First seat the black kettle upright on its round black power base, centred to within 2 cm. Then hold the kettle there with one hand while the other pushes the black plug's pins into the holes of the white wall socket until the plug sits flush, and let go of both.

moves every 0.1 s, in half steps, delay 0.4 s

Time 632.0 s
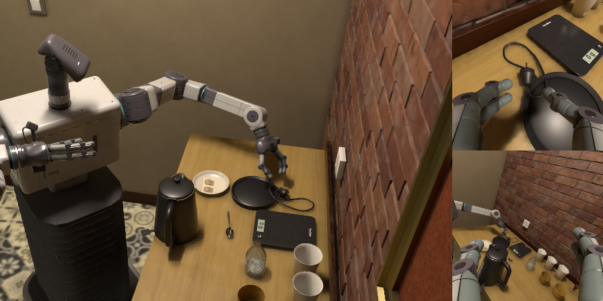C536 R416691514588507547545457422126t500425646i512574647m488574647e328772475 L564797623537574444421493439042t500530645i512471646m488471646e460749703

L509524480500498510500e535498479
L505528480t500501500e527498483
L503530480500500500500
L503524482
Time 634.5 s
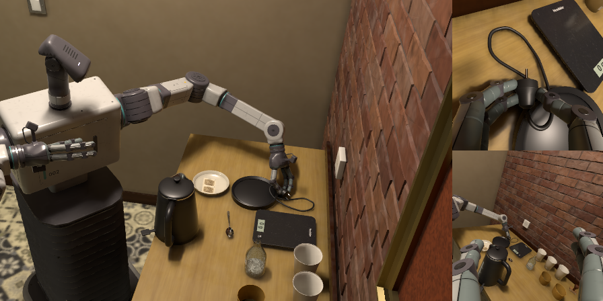C536 R416691514588507547545457422126t500425646i512574647m488574647e328772475 L570809613518581444427472437022t500519643i512478646m488482645e479745693

L547484528500532500500
L551496530500534500500
L549500530500534500500
L543498526500530500500
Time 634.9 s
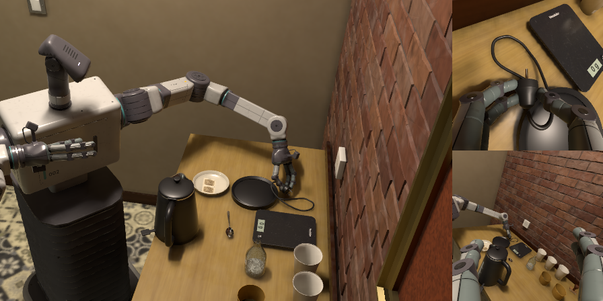C536 R416691514588507547545457422126t500425646i512574647m488574647e328772475 L573804615515581443424472441022t500520644i512478646m488483645e481744692

L531502519500522498500
L521506513500514498500
L510514510502508498500
L506516506502506498500
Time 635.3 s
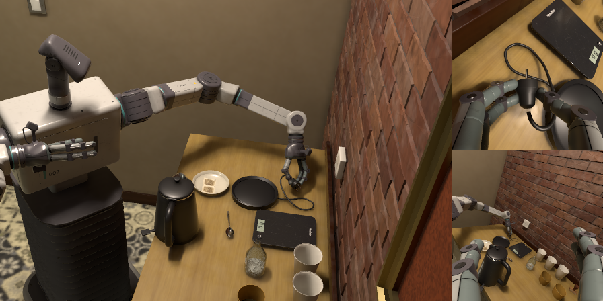C536 R416691514588507547545458422126t500425646i512574647m488574647e328772475 L583803621500581441412472461022t500520644i512478646m488483645e493739682

L504520506
L502520504500502500500
L500512502500502500500
hold
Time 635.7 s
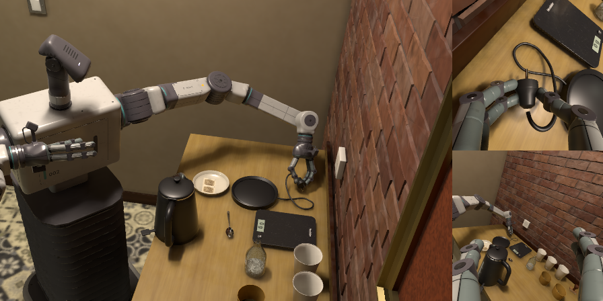C536 R416691514588507547545458422126t500425646i512574647m488574647e328772475 L589805624494581441408472472022t500520644i512478646m488483645e501733673

L496496500
hold
L494494500t500479491i500521492m500515494
Lt500493498i500507498m500505498
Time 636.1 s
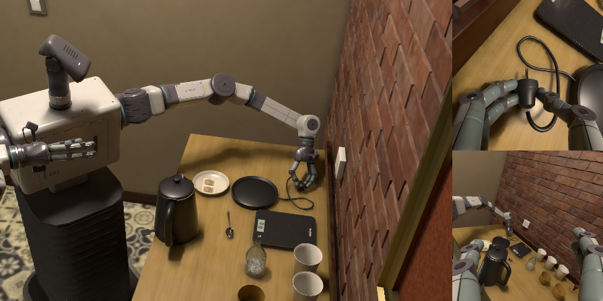C536 R416691514588507547545457422126t500425646i512574647m488574647e328772475 L590809624492581442407472474022t500520644i512478646m488483645e504732669

Lt500501500i500499500m500499500
Lt500501500
Lt500501500i500498500m500498500
Lt500501500i500498500m500498500
